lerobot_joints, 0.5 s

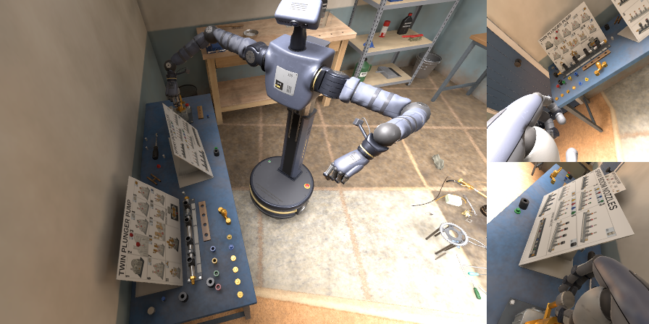R joints 6 95 -36 72 148 -57 -90, 395 -602 964, -1 0 -100, 72 70 0, 17, tips 15 31 124, 24 62 125, 6 64 125, -10 43 56, -22 42 51. L joints 111 99 -94 109 104 -71 -19, 419 460 1154, 0 0 -100, -88 48 0, 23, tips 17 -21 106, 16 -73 108, 6 -44 74, -10 -40 66, -21 -39 60. Torso joints 771. Base. Camera 998 563 1860, -45 -45 -77, -68 73 -4
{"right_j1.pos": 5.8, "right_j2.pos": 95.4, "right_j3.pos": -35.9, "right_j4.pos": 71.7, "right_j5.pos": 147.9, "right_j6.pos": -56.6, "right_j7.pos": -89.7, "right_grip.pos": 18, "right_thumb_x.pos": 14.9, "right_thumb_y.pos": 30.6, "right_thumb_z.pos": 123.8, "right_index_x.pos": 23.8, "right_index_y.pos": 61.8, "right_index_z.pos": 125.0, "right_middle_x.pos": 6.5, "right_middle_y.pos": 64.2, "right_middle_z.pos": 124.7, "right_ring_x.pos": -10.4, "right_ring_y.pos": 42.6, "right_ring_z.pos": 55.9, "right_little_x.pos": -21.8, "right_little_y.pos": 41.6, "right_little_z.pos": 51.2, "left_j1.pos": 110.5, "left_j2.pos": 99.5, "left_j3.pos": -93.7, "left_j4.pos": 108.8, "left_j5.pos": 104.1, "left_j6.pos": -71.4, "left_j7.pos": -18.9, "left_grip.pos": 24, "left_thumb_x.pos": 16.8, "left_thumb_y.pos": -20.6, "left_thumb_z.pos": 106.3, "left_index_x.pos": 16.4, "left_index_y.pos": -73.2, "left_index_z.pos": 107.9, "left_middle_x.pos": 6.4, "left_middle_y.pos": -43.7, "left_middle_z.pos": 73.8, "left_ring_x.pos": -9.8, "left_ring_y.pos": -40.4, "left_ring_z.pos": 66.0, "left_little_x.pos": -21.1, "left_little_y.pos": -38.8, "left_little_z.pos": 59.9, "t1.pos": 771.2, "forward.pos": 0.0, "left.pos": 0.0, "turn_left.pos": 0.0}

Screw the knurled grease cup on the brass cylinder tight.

{"right_j1.pos": 5.8, "right_j2.pos": 98.7, "right_j3.pos": -40.7, "right_j4.pos": 75.2, "right_j5.pos": 154.2, "right_j6.pos": -49.2, "right_j7.pos": -88.5, "right_grip.pos": 3, "right_thumb_x.pos": 16.9, "right_thumb_y.pos": 49.4, "right_thumb_z.pos": 117.8, "right_index_x.pos": 22.1, "right_index_y.pos": 53.4, "right_index_z.pos": 122.1, "right_middle_x.pos": 6.1, "right_middle_y.pos": 54.3, "right_middle_z.pos": 120.8, "right_ring_x.pos": -10.7, "right_ring_y.pos": 42.8, "right_ring_z.pos": 55.6, "right_little_x.pos": -21.4, "right_little_y.pos": 41.4, "right_little_z.pos": 51.5, "left_j1.pos": 110.5, "left_j2.pos": 99.5, "left_j3.pos": -93.6, "left_j4.pos": 108.9, "left_j5.pos": 104.0, "left_j6.pos": -71.5, "left_j7.pos": -18.8, "left_grip.pos": 24, "left_thumb_x.pos": 16.9, "left_thumb_y.pos": -20.7, "left_thumb_z.pos": 106.3, "left_index_x.pos": 16.3, "left_index_y.pos": -72.7, "left_index_z.pos": 107.6, "left_middle_x.pos": 6.4, "left_middle_y.pos": -43.7, "left_middle_z.pos": 73.8, "left_ring_x.pos": -9.8, "left_ring_y.pos": -40.4, "left_ring_z.pos": 65.7, "left_little_x.pos": -20.9, "left_little_y.pos": -38.7, "left_little_z.pos": 59.9, "t1.pos": 771.2, "forward.pos": -0.1, "left.pos": -0.1, "turn_left.pos": 0.0}
